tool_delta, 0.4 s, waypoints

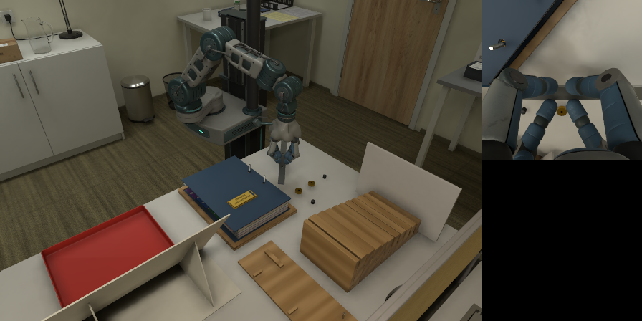R 144 729 1009, -1 100 0, 80 1 60, 23, tips 0 -20 155, 20 0 155, 0 22 155, -22 0 155. Base. Camera 1597, 0 59 81, 100 1 0

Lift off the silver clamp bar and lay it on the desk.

R488559526499500552485t500527482i461500468m500459468r543500467 B500500500
